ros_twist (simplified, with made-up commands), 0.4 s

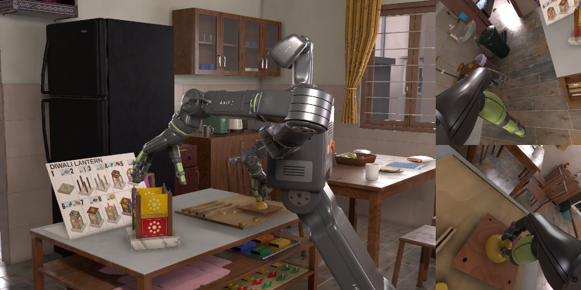R 279 -566 66, 1 0 -100, -38 -92 0, 12, tips 15 33 125, 24 60 126, 6 61 126, -10 40 62, -21 39 56. L 313 398 326, 1 0 -100, -100 0 -1, 96, tips 15 12 123, 21 -106 124, 4 -106 125, -13 -107 122, -28 -104 102. Base. Camera -218 1554 574, 31 -94 -12, -95 -31 1

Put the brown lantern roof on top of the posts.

right_twist: {linear: {x: 0.051, y: 0.099, z: 0.176}, angular: {x: 0.00, y: -0.01, z: 0.48}}
right_gripper: {position: 0.000}
right_thumb: {thumb_x: 0.000, thumb_y: 0.000, thumb_z: 0.000}
right_index: {index_x: 0.000, index_y: 0.000, index_z: 0.000}
right_middle: {middle_x: 0.000, middle_y: 0.000, middle_z: 0.000}
right_ring: {ring_x: 0.000, ring_y: 0.002, ring_z: -0.006}
right_little: {little_x: -0.001, little_y: -0.001, little_z: -0.003}
left_twist: {linear: {x: -0.002, y: -0.001, z: 0.001}, angular: {x: 0.00, y: 0.00, z: 0.00}}
left_gripper: {position: 0.096}
left_thumb: {thumb_x: 0.000, thumb_y: 0.000, thumb_z: 0.000}
left_index: {index_x: 0.000, index_y: 0.000, index_z: 0.000}
left_middle: {middle_x: 0.000, middle_y: 0.000, middle_z: 0.000}
left_ring: {ring_x: 0.000, ring_y: 0.000, ring_z: 0.000}
left_little: {little_x: 0.000, little_y: 0.000, little_z: 0.000}
cmd_vel: {linear: {x: 0.000, y: 0.000}, angular: {z: 0.000}}
